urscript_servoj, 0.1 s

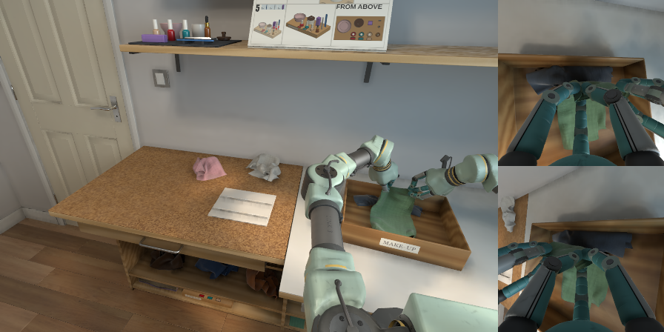R joints 84 21 -65 66 -130 77 -35, 744 -68 125, 55 42 -73, -37 -65 -66, 0, tips 0 -4 148, 7 4 149, -9 7 149. L joints 99 12 -96 54 -102 63 -40, 754 19 126, 51 -36 -78, 26 -80 54, 2, tips 0 9 148, 7 -5 149, -8 -5 149. Torso joints 217. Base. Camera -209 296 666, 85 22 -47, 25 -97 1
servoj([1.4699, 0.3620, -1.1307, 1.1503, -2.2660, 1.3377, -0.6023]) # right
rq_move(255) # right
set_thumb([0.000, -0.004, 0.148]) # right
set_index([0.007, 0.004, 0.149]) # right
set_middle([-0.009, 0.007, 0.149]) # right
servoj([1.7345, 0.2154, -1.6749, 0.9363, -1.7723, 1.0947, -0.7033]) # left
rq_move(251) # left
set_thumb([0.000, 0.009, 0.148]) # left
set_index([0.007, -0.005, 0.149]) # left
set_middle([-0.008, -0.005, 0.149]) # left
set_torso([0.217])
set_base([0.000, 0.000, 0.0000])

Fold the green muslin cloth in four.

servoj([1.4401, 0.3876, -1.1355, 1.2249, -2.2887, 1.3314, -0.5518]) # right
rq_move(241) # right
set_thumb([0.000, 0.011, 0.140]) # right
set_index([-0.012, -0.006, 0.137]) # right
set_middle([0.010, -0.006, 0.137]) # right
servoj([1.7258, 0.2558, -1.6867, 1.0315, -1.8010, 1.0735, -0.6293]) # left
rq_move(244) # left
set_thumb([0.000, -0.008, 0.140]) # left
set_index([-0.011, 0.007, 0.137]) # left
set_middle([0.010, 0.006, 0.137]) # left
